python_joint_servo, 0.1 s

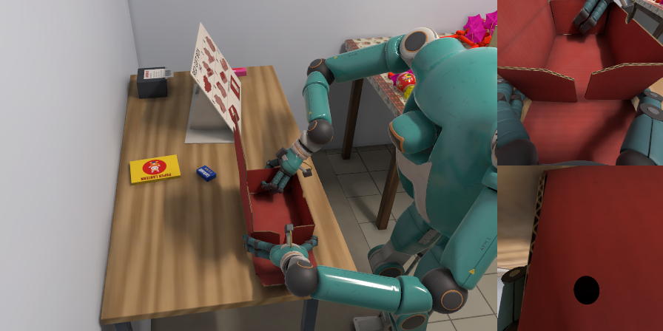R joints 59 48 -68 119 17 -80 -3, 502 -122 24, 68 3 -73, 1 100 6, 17, tips 0 -22 129, 12 13 127, -12 10 128. L joints 36 26 -8 79 89 -82 10, 491 94 24, 1 -89 -45, -100 2 -7, 126, tips 0 90 136, 12 -91 135, -12 -86 139. Torso joints 467. Base. Camera 674 890 915, -10 -78 -62, -99 13 0
right.servo_j([1.033, 0.842, -1.183, 2.075, 0.302, -1.391, -0.045])
right.gripper.move(0.017)
right.move_thumb(0.000, -0.022, 0.129)
right.move_index(0.012, 0.013, 0.127)
right.move_middle(-0.012, 0.010, 0.128)
left.servo_j([0.636, 0.452, -0.135, 1.379, 1.560, -1.434, 0.178])
left.gripper.move(0.126)
left.move_thumb(0.000, 0.090, 0.136)
left.move_index(0.012, -0.091, 0.135)
left.move_middle(-0.012, -0.086, 0.139)
torso.move(0.467)
base.move(0.000, 0.000, 0.000)

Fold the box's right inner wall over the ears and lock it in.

right.servo_j([1.025, 0.841, -1.188, 2.074, 0.280, -1.382, -0.038])
right.gripper.move(0.016)
right.move_index(0.012, 0.014, 0.127)
right.move_middle(-0.012, 0.009, 0.127)
left.servo_j([0.639, 0.451, -0.135, 1.377, 1.564, -1.437, 0.205])
left.move_thumb(0.000, 0.087, 0.137)
left.move_index(0.012, -0.088, 0.137)
